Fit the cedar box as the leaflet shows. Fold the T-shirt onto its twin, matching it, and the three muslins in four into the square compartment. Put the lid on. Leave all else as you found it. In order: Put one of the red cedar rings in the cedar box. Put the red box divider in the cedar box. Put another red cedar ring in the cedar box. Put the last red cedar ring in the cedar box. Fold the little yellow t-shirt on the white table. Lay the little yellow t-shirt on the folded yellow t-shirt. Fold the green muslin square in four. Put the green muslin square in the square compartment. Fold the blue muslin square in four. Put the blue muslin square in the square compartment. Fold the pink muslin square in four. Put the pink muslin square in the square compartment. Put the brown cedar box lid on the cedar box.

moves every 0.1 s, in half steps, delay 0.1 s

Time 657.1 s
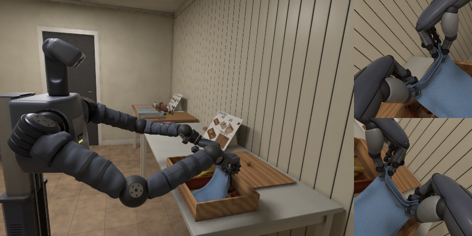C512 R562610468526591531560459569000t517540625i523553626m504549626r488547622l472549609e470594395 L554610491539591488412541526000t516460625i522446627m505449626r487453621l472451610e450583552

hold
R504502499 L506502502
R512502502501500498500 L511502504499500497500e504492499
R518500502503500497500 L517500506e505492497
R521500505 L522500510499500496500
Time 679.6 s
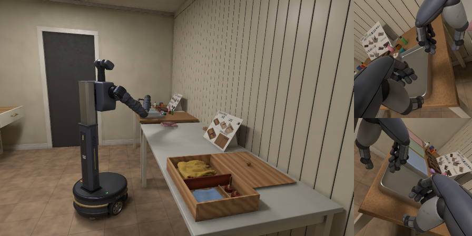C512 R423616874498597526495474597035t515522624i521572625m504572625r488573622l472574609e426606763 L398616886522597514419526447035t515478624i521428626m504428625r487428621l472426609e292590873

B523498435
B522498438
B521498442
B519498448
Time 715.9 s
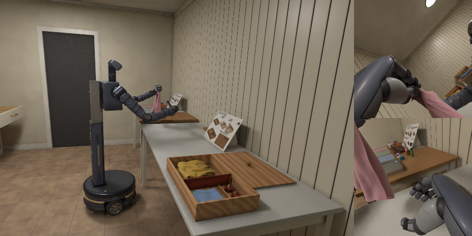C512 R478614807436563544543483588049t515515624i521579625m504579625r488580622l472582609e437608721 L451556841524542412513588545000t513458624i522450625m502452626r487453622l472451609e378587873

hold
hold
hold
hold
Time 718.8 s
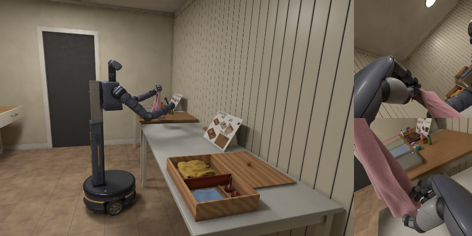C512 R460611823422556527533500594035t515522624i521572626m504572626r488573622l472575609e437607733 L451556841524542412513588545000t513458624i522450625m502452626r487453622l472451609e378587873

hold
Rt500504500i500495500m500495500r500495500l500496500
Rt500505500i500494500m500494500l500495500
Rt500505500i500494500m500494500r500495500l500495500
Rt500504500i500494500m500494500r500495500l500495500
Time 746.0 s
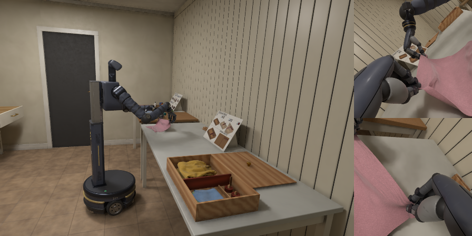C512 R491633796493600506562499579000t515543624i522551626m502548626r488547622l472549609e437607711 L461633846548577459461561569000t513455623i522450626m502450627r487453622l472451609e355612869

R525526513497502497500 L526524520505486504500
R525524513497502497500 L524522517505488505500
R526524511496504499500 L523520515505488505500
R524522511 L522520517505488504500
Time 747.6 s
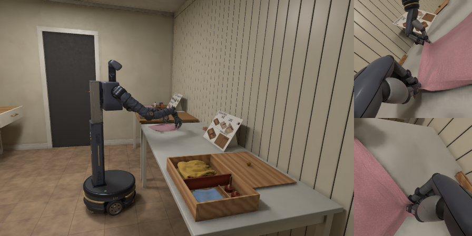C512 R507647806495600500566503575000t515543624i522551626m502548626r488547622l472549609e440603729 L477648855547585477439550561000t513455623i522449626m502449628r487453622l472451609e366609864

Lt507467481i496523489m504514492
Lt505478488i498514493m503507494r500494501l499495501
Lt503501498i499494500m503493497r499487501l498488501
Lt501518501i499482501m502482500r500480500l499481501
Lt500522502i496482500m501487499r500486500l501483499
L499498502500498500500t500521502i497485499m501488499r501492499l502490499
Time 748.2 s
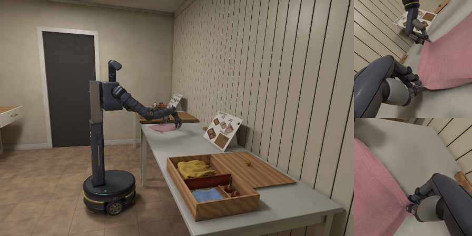C512 R507648806495600500566503575000t515543624i522551626m502548626r488547622l472549609e440603728 L477648856547585478438550561011t515464623i523439626m503437626r487437622l471436611e366609864

Lt500508501i498494499m501496499r501495499l502495499
Lt500501500i499499500
Ll500499500
hold
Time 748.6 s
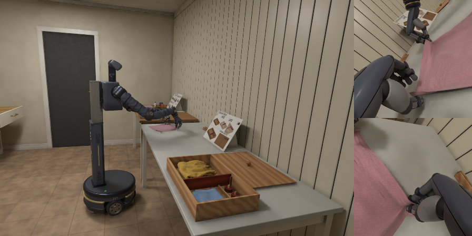C512 R507648806495600500566503575000t515543624i522551626m502548626r488547622l472549609e440603728 L477648856547585478438550560031t515476624i521430626m504430625r488430621l473428609e366609864

hold
L499498504
L495498509
L492498514
L491496516e492496514
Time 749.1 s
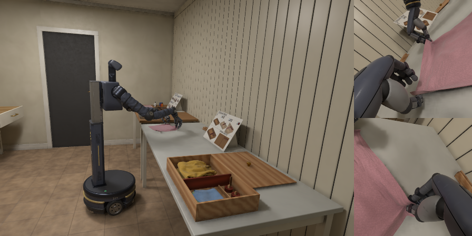C512 R507648806495600500566503575000t515543624i522551626m502548626r488547622l472549609e440603728 L476647857547585478438550560031t515476624i521430626m504430625r488430621l472428609e365609865

L491496518
L490496520
L488494520500498500500
L488490520501494504500
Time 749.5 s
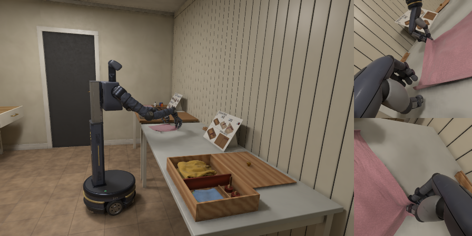C512 R507648806495600500566503575000t515543624i522551626m502548626r488547622l472549609e440604728 L474646861547585478438550560031t515476624i521430626m504430625r488430621l472428609e363608868

L489484516503486511500
L493476509504478516500
L497472503504472516500
L499472498504472516500
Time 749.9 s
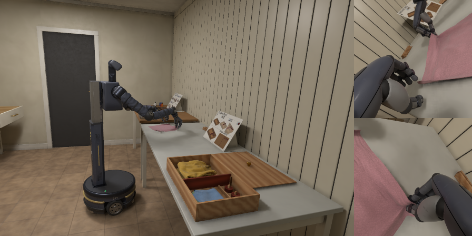C512 R507648806495600500566503575000t515543624i522551626m502548626r488547622l472549609e440604728 L472643865542590486426543553031t515476624i521431626m504430625r488430621l472428609e358607873

L499472496503472518500
L501474496503472518500
L502482494501472517500
L502488492499472516500
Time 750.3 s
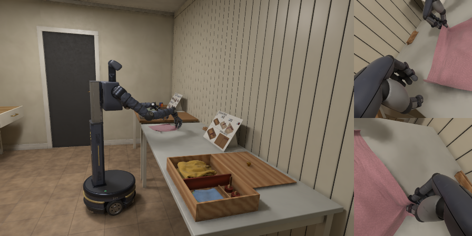C512 R507648806495600500566503575000t515543624i522551626m502548626r488547622l472549609e440604728 L471638864533594496414532539031t515476624i521431626m504430625r488430621l472428609e357604877

L505490491498472516500
L505494489498470516500
L505498489498470516500
L507500490496472515500
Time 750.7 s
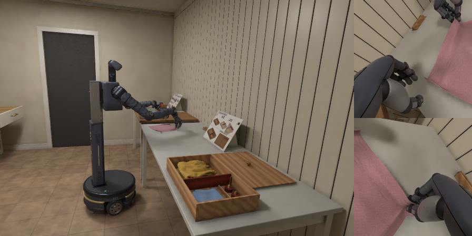C512 R507648806495600500566503575000t515543624i522551626m502548626r488547622l472549609e440604728 L472636862520598501403520515031t515476624i521431626m504430625r488430621l472428609e361604874

L507500490496472515500
L506500487498470516500
L506502487498470516500
L505504489496472513500
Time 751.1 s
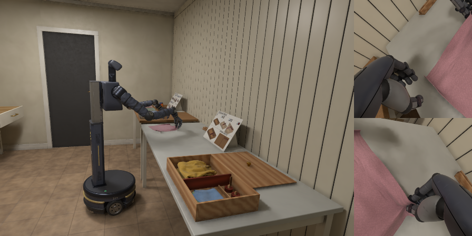C512 R507648806495600500566503575000t515543624i522551626m502548626r488547622l472549609e440604728 L473636860510600501401510496031t515476624i521431626m504430625r488430621l472428609e366604870

L505502491497478512500e525490486
L504500495500486508500
L501500498501494504500
L501500498
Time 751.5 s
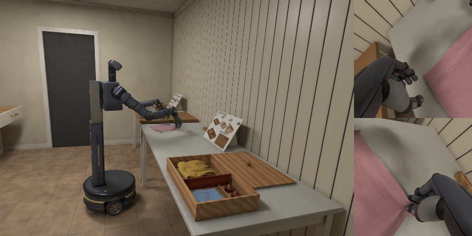C512 R507648806495600500566503575000t515543624i522551626m502548626r488547622l472549609e440604728 L474637858500600500402500478031t515476624i521431626m504430625r488430621l472428609e371602867

L500500500500500500500
hold
L501500498
L507504496
L514508494500502500500
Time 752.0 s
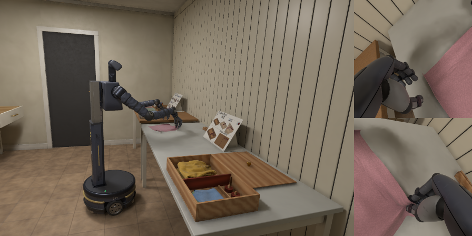C512 R507648806495600500566503575000t515543624i522551626m502548626r488547622l472549609e440604728 L474637858500600500402500478031t515476624i521431626m504430625r488430621l472428609e372602866

L524514490500504500500
L531518486500506500500
L533520485500506500500
L532520484500506500500
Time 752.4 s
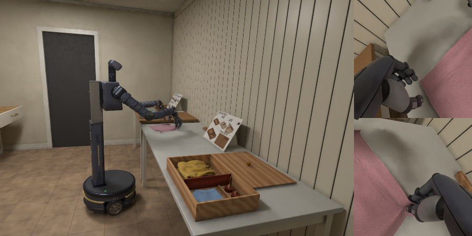C512 R507648806495600500566503575000t515543624i522551626m502548626r488547622l472549609e440604728 L480640855500600500402500481031t515476624i521431626m504430625r488430621l472428609e376601863

L531520486500506500500
L531520486500506500500
L524520490500504500500
L514524494500502500500
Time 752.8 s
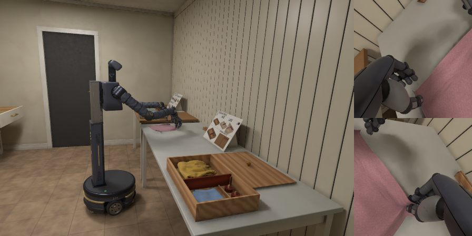C512 R507648806495600500566503575000t515543624i522551626m502548626r488547622l472549609e440604728 L487645852499600500401499486031t515476624i521431626m504430625r488430621l472428609e383597856

L506526500
L501524502
L496520507
L495516509
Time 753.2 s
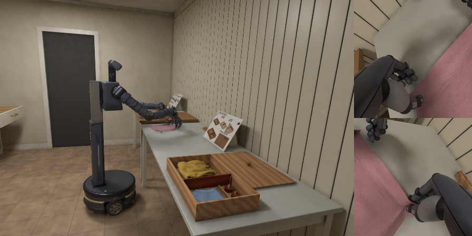C512 R507648806495600500566503575000t515543624i522551626m502548626r488547622l472549609e440604728 L488650852499600500401499486031t515476624i521431626m504430625r488430621l472428609e384597854

L494510513
L492504514
L492502514
L494502515
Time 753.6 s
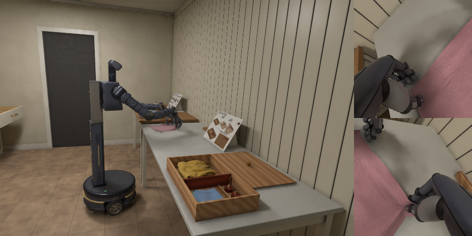C512 R507648806495600500566503575000t515543624i522551626m502548626r488547622l472549609e440604728 L486652855499600500401499486031t515476624i521431626m504430625r488430621l472428609e383598855

L495502509
L497504503
L499504502
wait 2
L496504501t500495500i500506500m500505500r500504500l500505500
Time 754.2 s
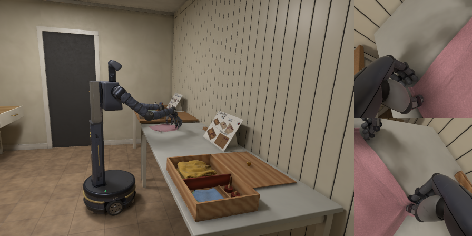C512 R507648805495600500566503575000t515543624i522551626m502548626r488547622l472549609e440604728 L486652857499600500401499486030t515475624i521431626m504430625r488430621l472428609e382599856

L494504500
L492504500t500495500i500507500m500505500r500504500l500505500
L492504500t499496500i500507500m500505500r500504500l500506500
L494504500t499496500i500507500m500505500r500504500l500506500
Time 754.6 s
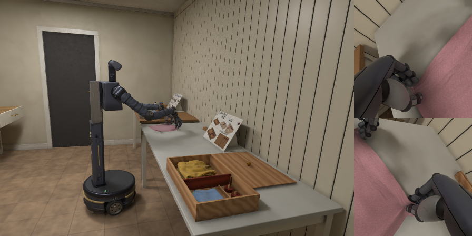C512 R507648806495600500566503575000t515543624i522551626m502548626r488547622l472549609e440604728 L485652856499600500401499486019t516470624i521436626m504436625r488435621l472434609e381599857

L492504500t499496500i500507499m500505500r500504500l500506500
L492504500499502502500t500496500i500508499m500505500r500504500l500506500
L492504500t500496500i500507500m500505500r500504500l500506500
L494504500499500502500t500496500i500505500m500506500r500504500l501506500
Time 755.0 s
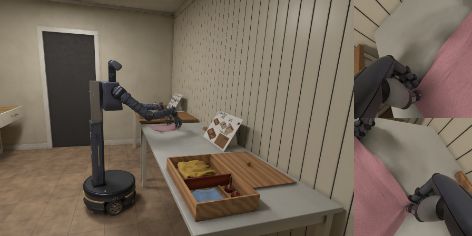C512 R507648806495600500566503575000t515543624i522551626m502548626r488547622l472549609e440604728 L483652856499600500401499487006t515465624i521445626m504442626r488440621l472442610e380600858

L494504498t500496500i500507499m500506500r500504500l501506500
L496504499t500496500i499507498m500506500r500504500l500506500
Lt500495500m500506499r500504500
Lt500498499i499504499m500502499r500507500
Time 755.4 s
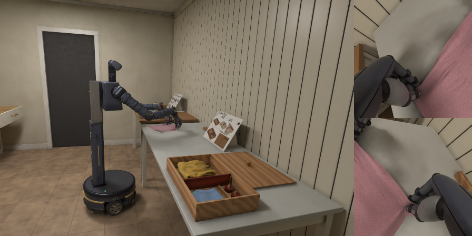C512 R507648806495600500566503575000t515543624i522551626m502548626r488547622l472549609e440604728 L483652856499600499401499487000t515463625i521448626m504449626r488445621l472450610e379601858

Lt501483494i499512496m500505497r500508500
Lt503469486i498520491m500509495
Lt505460479i497524489m501512494
hold
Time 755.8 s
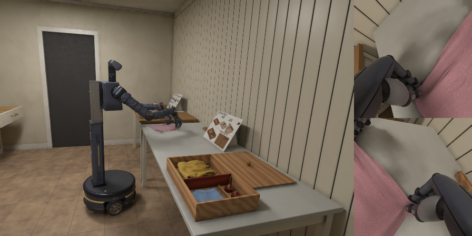C512 R507648806495600500566503575000t515543624i522551626m502548626r488547622l472549609e440604728 L482652856498600499401498487000t515462625i521449626m505449626r488453621l472451610e379601858

hold
hold
R496494499501502498500 L496496499502500499500
R493488496501502496500 L490488497503500497500
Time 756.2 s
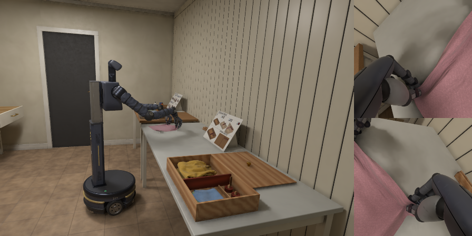C512 R506647806496600500566502575000t515543624i522551626m502548626r488547622l472549609e440604728 L482652856499600500401499487000t516462625i522449626m508450626r488453621l472451610e379601858

R488480492504500493500 L487474494502498492500
R484474491505500489500 L484464491505498491500
R482474491503502488500 L481462493505498491500
R481474493505502489500 L482464491505500491500
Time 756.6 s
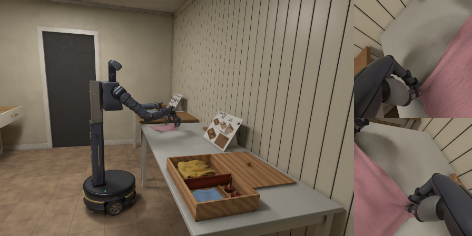C512 R503642804503600503566495575000t515544624i522551626m502548626r488547622l472549609e438607722 L479645855505600503401506485000t516462625i522449626m508450626r488453621l472451610e373604862

R482474491505500489500 L481464493505500491500e478504521
R484476491503500490500 L483464493504498493500
R487480494502502492500 L487472494502500494500
R491488495504502495500 L491482495501500496500
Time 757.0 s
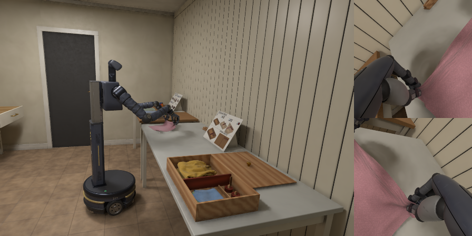C512 R500637803511599506567488574000t515544624i522551626m502548626r488547622l472549609e436608717 L476638853511599506402512485000t516462625i522449626m508450626r488453621l472451610e369605865

R497494497
L498498499
R500500500 L500500500
hold
R498500499 L498498499501500498500
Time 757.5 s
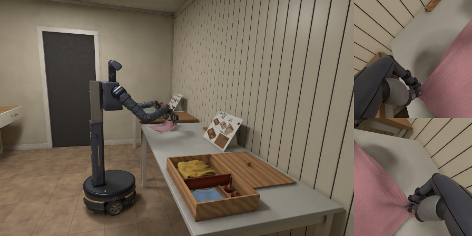C512 R500636802512599507567487573000t515544624i522551626m502548626r488547622l472549609e435609716 L475637853512599506402513485000t516462625i522449626m508450626r488453621l472451610e368605866

R491496495501500498500 L491494495501500496500
R482490491502500494500 L484490491501500496500
R473484486504502493500 L475484487504500495500
R466480482506502493500 L466482482504498493500
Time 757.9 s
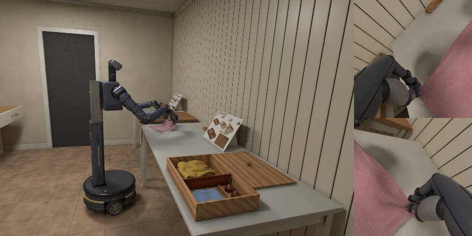C512 R498635801514599507566485573000t515544624i522551626m502548626r488547622l472549609e434610714 L474635852514599507402515485000t516462625i522449626m508450626r488453621l472451610e367607866

R462480479504502493500 L462480481505498491500
R462480479505502491500 L462480481505500491500
R462484481505502491500 L462484481505500491500
R462490481507502491500 L462488481505498491500
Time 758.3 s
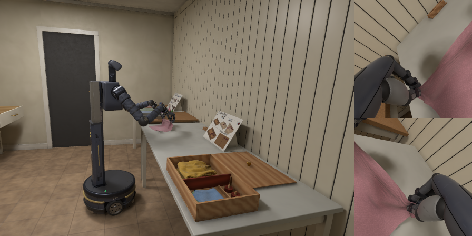C512 R489630797521597511566477571000t515545623i522551626m502548626r488547622l472549609e428613704 L465630847522597511404523485000t516462625i522449626m508450626r488453621l472451610e358611868

R460498478507500490500 L462494479505498491500
R460504478505500489500 L462502479505500491500
R464512479505500491500 L462510481505500491500
R466518482505500491500 L466516482505500489500e460518501
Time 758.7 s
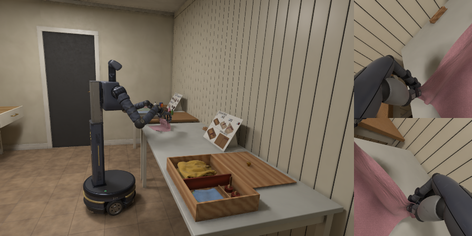C512 R481630792529594516565469569000t515545623i522551626m502547626r488547622l472549609e421616696 L457630843529595515406531485000t516462625i522449626m508450626r488453621l472451610e350616868

R468524483505500489500 L468522483507500490500
R469526485505500489500 L469526485507500491500
R469526483505500491500 L469526483505500491500
R469526483505500491500 L469526485505500491500
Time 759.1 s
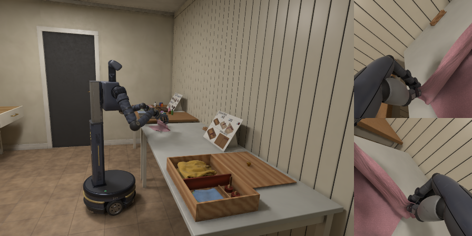C512 R475634789536592519562462568000t515545623i522551626m502547626r488547622l472549609e413619691 L451634840535592519408538487000t516462625i522449626m508450626r488453621l472451610e343619867

R469524483505500491500 L471526486505500491500
R469524485505500491500 L471526484505500491500
R469526485505500491500 L469526483505500491500
R469526483507500491500 L471526486505500491500
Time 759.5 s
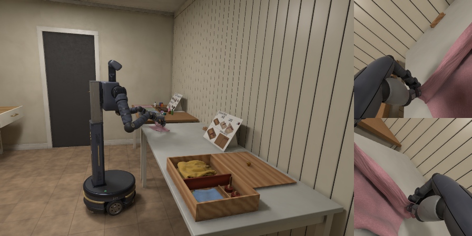C512 R467640785543588522559454567000t515545623i522551626m502547626r488547622l472549609e399622685 L443640836542588522412545488000t516462625i522449626m508450626r488453621l472451610e332624863

R473526486505500491500 L474526489505500491500
R479526488504500493500 L478526490505500491500
R484524489504500493500 L484526491504500493500
R488520492504500493500 L487522494504500495500
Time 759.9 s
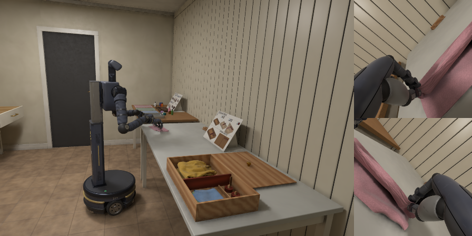C512 R462645783547584525556449565000t514546623i522551626m502548626r488547622l472549609e391624683 L439645834548584525415551490000t516462625i522449626m508450626r488453621l472451610e325626860

R489516495 L491516495504500495500
R493512496501500498500 L492512498
L496506499
hold
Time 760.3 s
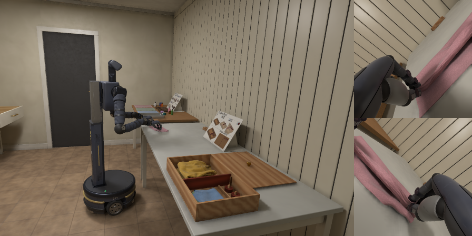C512 R460649781550582527554446564000t514546623i522551626m502548627r488547622l472549609e384625683 L436649832551582526417554491000t516462625i522449626m508450626r488453621l472451610e321627858

hold
hold
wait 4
R499500498t506531482i496477489m503489493l500501500 L498500499t504462480i497523489m497510494r500499500
R495500496t504518491i498490496m503496496r499507501l499505500 L496500499t502474488i498512494m497504496r499493501l499494500
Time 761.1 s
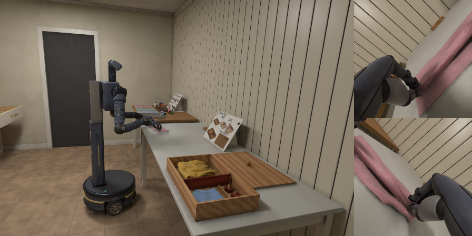C512 R460649781550582527554446564000t514547623i522551626m502548627r488547622l472549609e384625682 L436649832550582527417554491000t516462625i522449626m508450626r488453621l472451610e321627858

R493500496t502494499i499505499m501511498r500512501l499515501 L492502498t500497497i500493500m497490500r499483502l498485501e496496505
R493500496t500478502i499515500m498516498r499520500l500521500 L489502495t499512499i500483499m497483500r500481500l500480500
R491500495t501474502i499517498r501515499 L491500495t499516500i500483499m498483500
R488500497t500479502i498514499m500512500r501510499l501508499 L491500493r501492499
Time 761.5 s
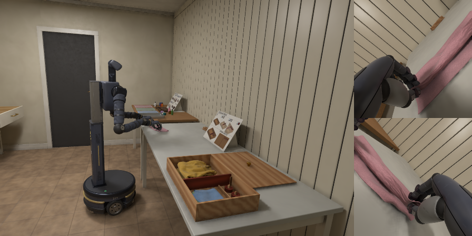C512 R459649780551582527554446564011t515535623i522561626m504562625r487563622l471566610e382624682 L435649832550582527417554491013t515466623i521438625m505438625r487436622l471434610e320626858

R490500497t500493501i499505500m500505500r501505499l501503499 L490500493t500506501i500495500r500496500l501496499
R491500495r500502500 L489500495i500499500m500499500
R491500495t500501500 L491500495i500501500
R491500495t500501500 L491500495
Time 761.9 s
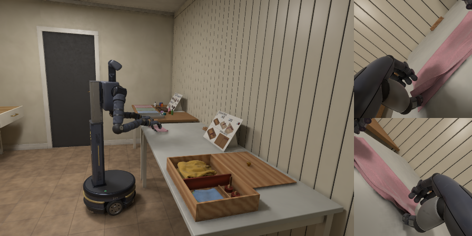C512 R457649780550582527554446564031t515523625i521570626m504570625r488570621l472571609e380624681 L433649831550582527417554491031t515476624i521430625m504430625r488431622l472428609e319627858

R491500495 L491500495
R491500495 L489502495
R491500495 L490502493
R491500495e491496493 L491500493
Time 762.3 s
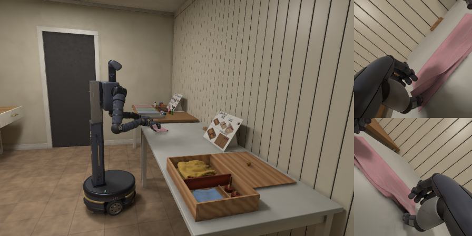C512 R455649778550582527554446564030t515524625i521570626m504570625r488570622l473572609e377623680 L430649829551582527417554491029t515475624i521431625m504430625r487431622l472428609e316627857

R491500495e493496494 L491500495
R491500495e491498495 L491502495
Re494500498
hold
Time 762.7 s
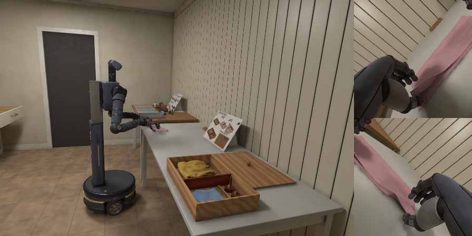C512 R453649777550582527554446564030t515524625i521570626m504570625r488570622l473572609e376623679 L429649828551582527417554491029t515474624i521431625m504430625r487431622l472428609e315627857

hold
R506498502499502504500 L501500502499504504500t501502500
R510494503497504510500 L501498502499510510500
R515490504495504517500 L503496505499516516500t501503500
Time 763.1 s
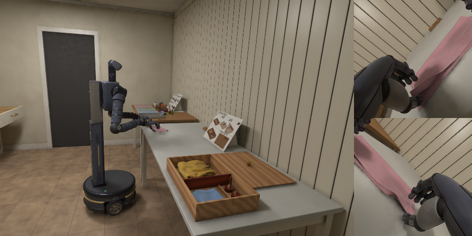C512 R453649777550583526555446564030t515524625i521570626m504570625r488570622l473572609e377623679 L429649828550583526416553492029t515475624i521431625m504430625r487431622l472428609e316627858

R520486504492506521500 L505496505498520520500t500502500
R521484506492506523500e571492507 L505494505498522522500t499500500
R521486506491506524500 L503494505498522522500
R522486504491506524500 L503494505498522522500
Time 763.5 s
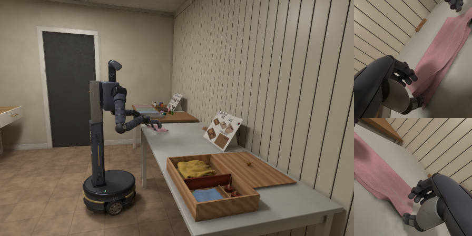C512 R457647778538590520565458564030t515524625i521570626m504570625r488570622l473572609e389622680 L429649829540590519409540504032t515477624i521431625m504430625r487431622l472428609e321621868

R522486504492506523500 L503494505498522522500t500499500
R521488506492504523500 L503496503497522524500
R523490508492504523500 L503496503497522524500
R524494509490504522500 L505496505498522522500
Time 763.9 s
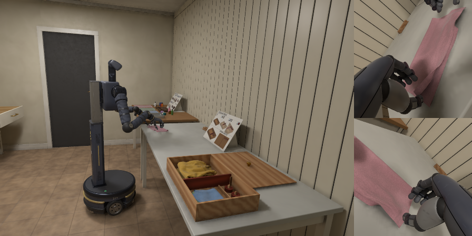C512 R461644779520597512575477563030t515524625i521570626m504570625r488570622l473572609e405621687 L429648830525596511405522521030t515476624i521431625m504430625r487431622l472428609e331611879

R524496511490504520500 L503496503496522522500
R522500510491502516500 L503496503495522524500
R520502510492502514500 L503496503498524522500e541460524
R518504511490502512500 L505496504498524520500
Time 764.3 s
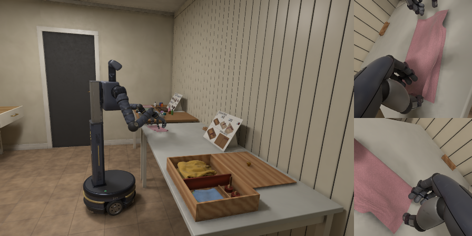C512 R465644781507600505578491562030t515524625i521570626m504570625r488570622l473572609e412620693 L429647830511599507407508535030t515476624i521431625m504430625r487431622l472428609e337605884

R518506511491500510500 L505498504498524520500
R518508511493500510500 L503502503499526518500
R516508511493500510500 L501502502498528514500
R512508508494500507500 L501506502499530510500
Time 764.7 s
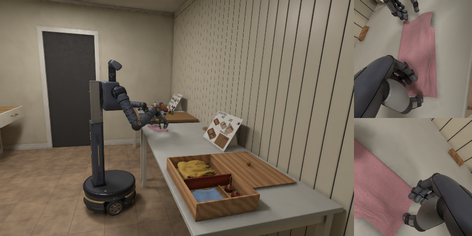C512 R469645783497600498579504562030t515524625i521570626m504570625r488570622l473572609e419620701 L430647831496600506417494555030t515476624i521431625m504430625r487431622l472428609e346597887

R509510505496500505500 L501508502498530506500
R503512503 L496508499499524502500
R502510501 L489508495500518500500
R502510501 L486506492500510500500
